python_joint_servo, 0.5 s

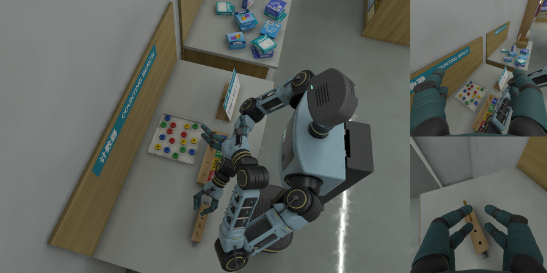R joints 38 2 -79 92 18 -48 116, 391 233 164, 36 70 -62, 89 -46 0, 20, tips 19 -18 132, 19 18 131, -19 18 131, -19 -18 131. L joints 53 39 -9 144 -96 81 -71, 359 59 574, 47 -82 -33, -88 -48 -7, 112, tips 19 66 131, 19 -66 131, -19 -66 131, -19 66 131. Torso joints 852. Base. Camera 353 531 1399, 6 -46 -89, -98 -19 3
right.servo_j([0.668, 0.043, -1.380, 1.611, 0.316, -0.838, 2.019])
right.gripper.move(0.020)
right.move_thumb(0.019, -0.018, 0.132)
right.move_index(0.019, 0.018, 0.131)
right.move_middle(-0.019, 0.018, 0.131)
right.move_ring(-0.019, -0.018, 0.131)
left.servo_j([0.925, 0.681, -0.150, 2.514, -1.669, 1.419, -1.245])
left.gripper.move(0.112)
left.move_thumb(0.019, 0.066, 0.131)
left.move_index(0.019, -0.066, 0.131)
left.move_middle(-0.019, -0.066, 0.131)
left.move_ring(-0.019, 0.066, 0.131)
torso.move(0.852)
base.move(0.000, 0.000, 0.000)

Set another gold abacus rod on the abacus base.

right.servo_j([0.649, -0.181, -1.430, 1.222, 0.293, -0.650, 1.986])
right.gripper.move(0.019)
right.move_middle(-0.019, 0.019, 0.131)
left.servo_j([0.930, 0.678, -0.155, 2.513, -1.671, 1.419, -1.243])
